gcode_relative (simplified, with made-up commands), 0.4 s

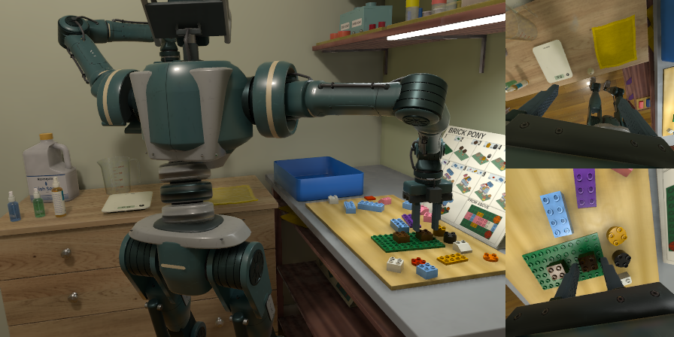R 205 -565 56, 0 -1 -100, 37 -93 1, 40. L 380 260 402, 0 0 -100, 0 -100 0, 110. Base. Camera -897 -471 465, 92 32 -23, 32 -95 -4

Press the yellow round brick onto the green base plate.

T1 G91 G1 X22.9 Y-15.5 Z14.0 A0.0 B-0.1 C-27.4 S40.0
